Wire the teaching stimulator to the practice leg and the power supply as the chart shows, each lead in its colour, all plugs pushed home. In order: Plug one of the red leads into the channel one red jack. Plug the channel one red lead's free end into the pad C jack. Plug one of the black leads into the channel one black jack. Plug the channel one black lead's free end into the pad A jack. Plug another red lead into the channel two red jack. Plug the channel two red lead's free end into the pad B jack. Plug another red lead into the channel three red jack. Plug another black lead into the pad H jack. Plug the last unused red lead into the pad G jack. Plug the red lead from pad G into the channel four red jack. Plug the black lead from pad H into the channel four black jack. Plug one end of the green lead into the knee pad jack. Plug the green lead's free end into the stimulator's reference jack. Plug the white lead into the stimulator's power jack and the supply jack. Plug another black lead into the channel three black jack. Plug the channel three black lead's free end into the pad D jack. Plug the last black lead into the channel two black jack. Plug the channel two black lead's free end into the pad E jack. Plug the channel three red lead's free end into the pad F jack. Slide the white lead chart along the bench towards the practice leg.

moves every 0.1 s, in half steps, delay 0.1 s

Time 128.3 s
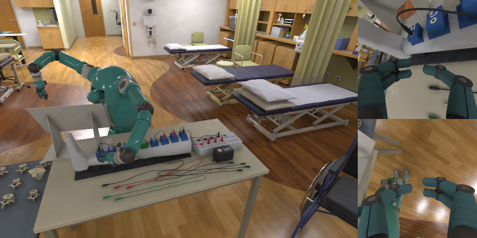C529 R249664608501600500422501562019t500482630i512517631m488518630e250599682 L400695471434558548573564524019t500519629i512482630m488482630e454636511

L510518478448534490500
L510520478451536487500
L510522478452538485500
L508522477454540486500
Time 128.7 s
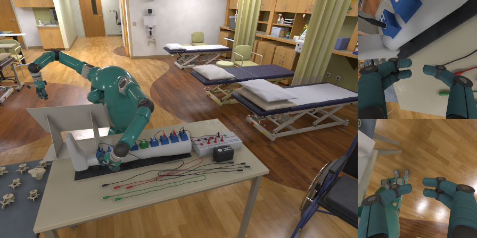C529 R249664608501600500422501562019t500482630i512517631m488518630e250599682 L403700466451579537578558478019t500519629i512482630m488482630e455631512

L510522478457542483500
L510524478460544481500
L508526477463546480500
L508530477466548478500
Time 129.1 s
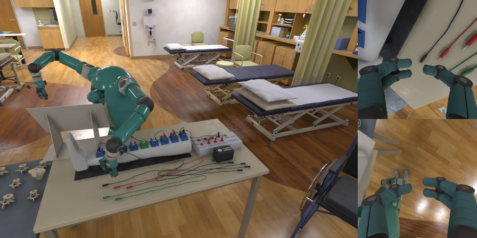C529 R249664608501600500422501562019t500482630i512517631m488518630e250599682 L405705461472594522570535438019t500519629i512482630m488482630e455628512

L510534476467548475500
L512538477472546475500
L511542479477542477500
L513546486486530483500
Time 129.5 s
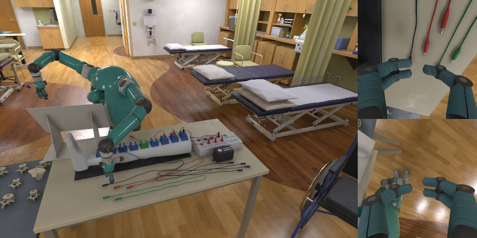C529 R248664608501600500422501562019t500482630i512517631m488518630e250599682 L408713455494600506546508411019t500519629i512482630m488482630e452629510

L512544492491514490500
L508528497497506497500
L504510500
hold
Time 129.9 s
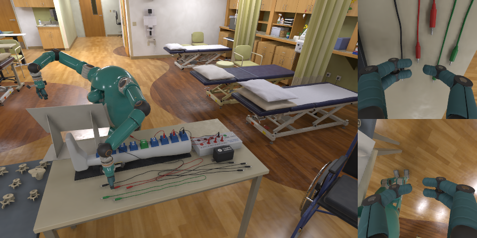C529 R249664608501600500422501562019t500482630i512517631m488518630e250599682 L410721453501600501536500407019t500519629i512482630m488482630e450632509

L499500502
hold
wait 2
L498502499
hold
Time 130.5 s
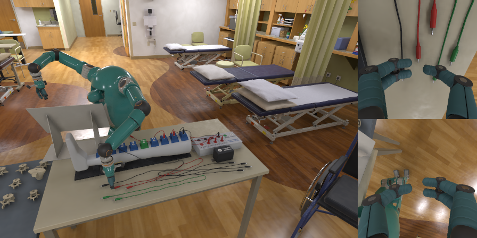C529 R249664608501600500422501562019t500482630i512517631m488518630e250599682 L410721453500600501536500407019t500519629i512482630m488482630e450632509

hold
hold
L513518506498496499500
L526534511498492499500
L533538514500490500500
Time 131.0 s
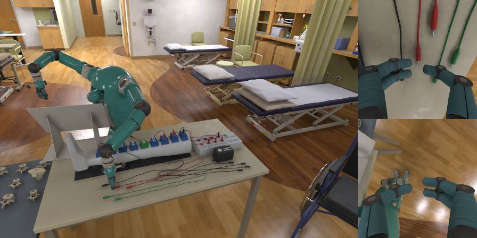C529 R248664608501600500422501562019t500482630i512517631m488518630e250599682 L412723454501600500538500407019t500519629i512482630m488482630e450633509

L530530511499492502500
L519524506
L507516503500498500500
L500510500e495498498
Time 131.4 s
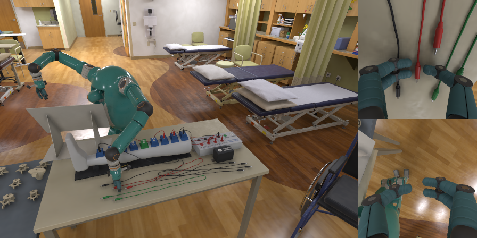C529 R249664608501600500422501562019t500482630i512517631m488518630e250599682 L417730456500600500542500409019t500519629i512482630m488482630e453634511

hold
Lm500500501
Li500500501
Lt500496501i500504501m500504501
L500504500
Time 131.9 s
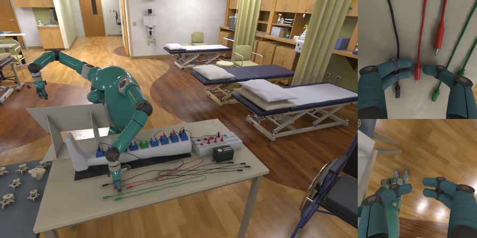C529 R249664608501600500422501562019t500482630i512517631m488518630e250599682 L417730456500600500542500409018t500518629i512483630m488483630e453634511

L500502500t500496500i500505500m500505500
Lt500496500i500505500m500505500
Li500505500m500505500
Lt500497500i500505500m500505500
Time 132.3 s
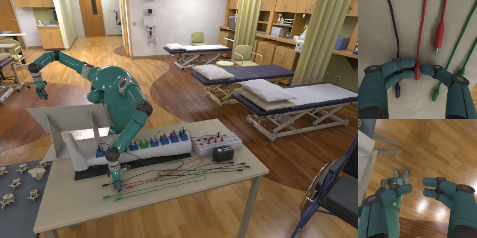C529 R248664608501600500422501562019t500482630i512517631m488518630e250599682 L417730456500600500542500409007t500513629i512489630m488488630e453634511

L502502501t500502500i500502500m500499500
Lt500494496i500504497m500505497
Lt500486491i500510494m500511494
L500500500t500482487i500514491m500515491
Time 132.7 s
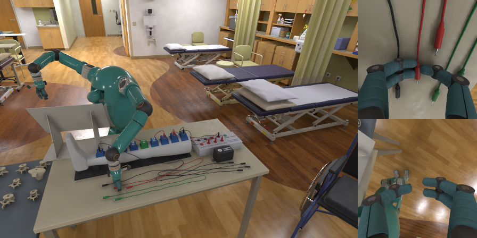C529 R248664608501600500422501562019t500482630i512517631m488518630e250599682 L417730456500600500542500409004t500511628i512491630m488490630e453634511

L500500500t500483489
Li500514492
L500502500t500484489m500515492
hold
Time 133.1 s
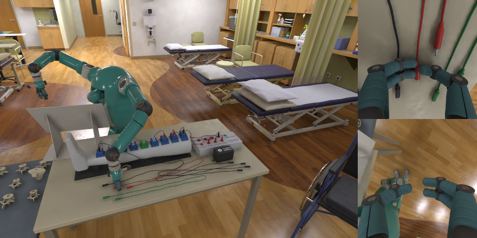C529 R248664608501600500422501562019t500482630i512517631m488518630e250599682 L417730456500600500542500409002t500510628i512492629m488491630e453634511

hold
hold
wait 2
L499476502
L498452505501496503500
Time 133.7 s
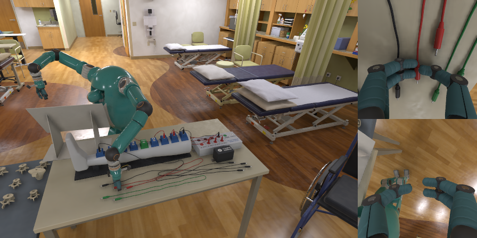C529 R248664608501600500422501562019t500482630i512517631m488518630e250599682 L417729456500600500542500409002t500511629i512492630m488491630e453634511

L495436511508482512500
L494434519517468521500
L493438521525458524500
L492446523528454525500
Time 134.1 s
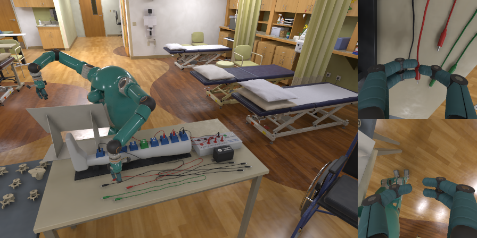C529 R249664608501600500422501562019t500482630i512517631m488518630e250599682 L416716460490599507556512418002t500511629i512492630m488491630e457627513

L491452525533452525500
L491456526535454524500
L491458525539454521500
L491462525541456520500
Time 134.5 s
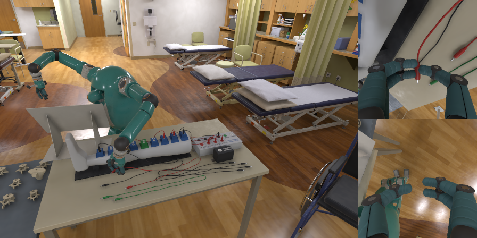C529 R249664608501600500422501562019t500482630i512517631m488518630e250599682 L413705465467591523576541450002t500511629i512492630m488491630e461624515

L491466525545458517500
L491466525546460516500
L491468525548464515500
L493468525551466513500
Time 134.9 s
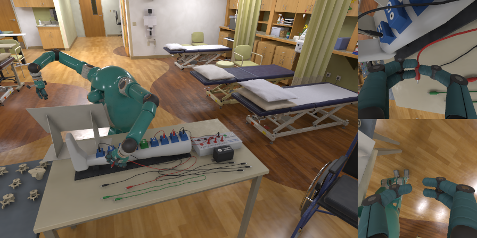C529 R248664608501600500422501562019t500482630i512517631m488518630e250599682 L411697471446575538579560492002t500511629i512492630m488491630e462625516

L491470526554468511500
L490470528555470509500
L490470528556474507500
L489468530558476508500
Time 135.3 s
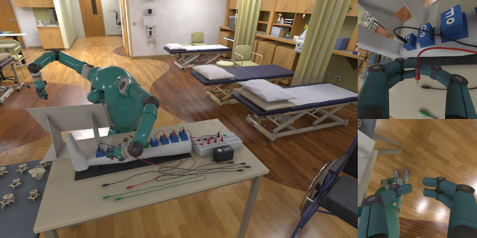C529 R249664608501600500422501562019t500482630i512517631m488518630e250599682 L408688478429550550570558541002t500511629i512492630m488491630e462628516

L486468531560480507500
L487468534561484505500
L487468536561486505500
L484466541561490505500
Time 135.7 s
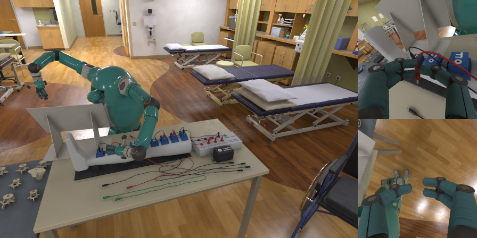C529 R248664608501600500422501562019t500482630i512517631m488518630e250599682 L406681484421525556561538569002t500511629i512492630m488491630e462630516

L479470548557494503500
L479482552551496503500
L484510541533498504500
L490534524514500502500
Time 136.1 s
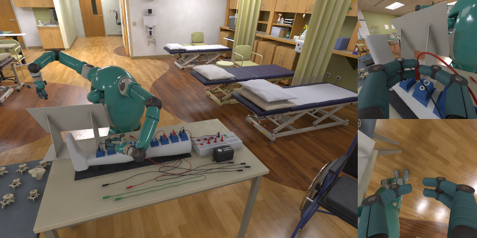C529 R248664608501600500422501562019t500482630i512517631m488518630e250599682 L401675495418500558557508582002t500511629i512492630m488491630e465630519

L495528511
L498510504
L500500500500500500500
L500500500
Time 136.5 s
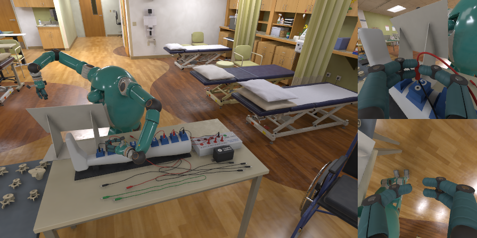C529 R249664608501600500422501562019t500482630i512517631m488518630e250599682 L400680497418497558557506582002t500511629i512492630m488491630e465633518

L500502500
L497514501
L497524503
L497518503
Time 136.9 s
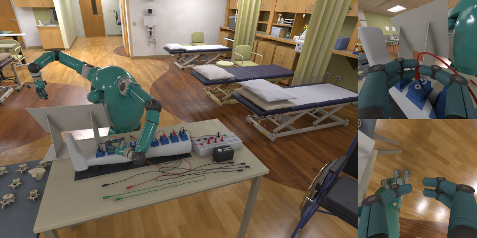C529 R248664608501600500422501562019t500482630i512517631m488518630e250599682 L400682497418497558557506582002t500511629i512492630m488491630e464635518

hold
hold
L500498485e488502493
L499498473
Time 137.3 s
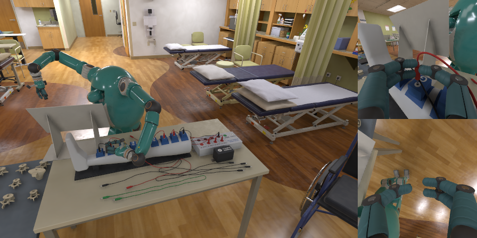C529 R249664608501600500422501562019t500482630i512517631m488518630e250599682 L400683497418497558557505582002t500511629i512492630m488491630e464636518

L498498480
hold
hold
hold
L500502515
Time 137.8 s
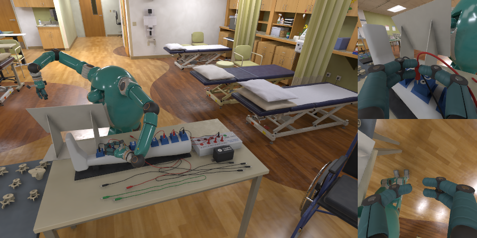C529 R248664608501600500422501562019t500482630i512517631m488518630e250599682 L400683494418497558557506582002t500511629i512492630m488491630e462637516

L501502527
L502500520
hold
hold
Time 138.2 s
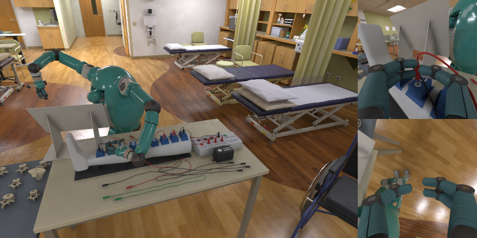C529 R249664608501600500422501562019t500482630i512517631m488518630e250599682 L400683497418497557557506582002t500511629i512492630m488491630e464635518

hold
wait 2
L501498498
hold
L500502500
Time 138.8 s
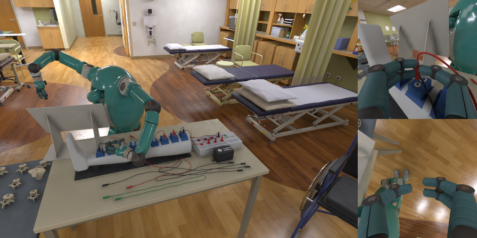C529 R248664608501600500422501562019t500482630i512517631m488518630e250599682 L400683497418497558557506582002t500511629i512492630m488491630e464635518

L499504502
L498506504
L497508503
L497508503
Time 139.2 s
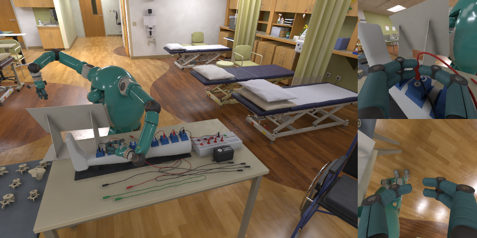C529 R249664608501600500422501562019t500482630i512517631m488518630e250599682 L400684498418497558557506582002t500511629i512492630m488491630e464635517

L500508500
L500510500
hold
L500506500502500501500
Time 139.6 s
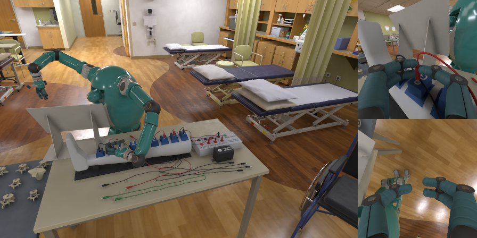C529 R248664608501600500422501562019t500482630i512517631m488518630e250599682 L399685498418497558557506582002t500511629i512492630m488491630e463636517

hold
hold
hold
L502508501
L502516501
